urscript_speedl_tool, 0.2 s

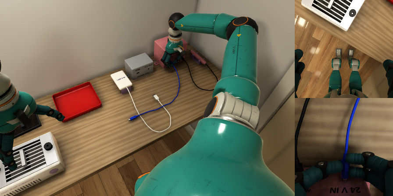R 128 689 798, 1 100 -2, -85 0 -53, 5, tips 0 -10 130, 12 11 131, -12 13 131. L -270 443 242, 0 100 0, 54 0 84, 126, tips 0 75 145, 12 -74 147, -12 -74 147. Base. Camera 1503, 0 77 64, 100 0 0

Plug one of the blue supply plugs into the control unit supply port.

speedl(in_tool([0.000, 0.000, 0.000, 0.00, 0.00, 0.00]), a=5) # right
rq_move(255) # right
set_thumb([0.000, 0.000, 0.000]) # right
set_index([0.000, 0.000, 0.000]) # right
set_middle([0.000, 0.000, 0.000]) # right
speedl(in_tool([0.000, 0.000, 0.000, 0.00, 0.00, 0.00]), a=5) # left
rq_move(0) # left
set_thumb([0.000, 0.000, 0.000]) # left
set_index([0.000, 0.000, 0.000]) # left
set_middle([0.000, 0.000, 0.000]) # left
set_base([0.000, 0.000, 0.00])
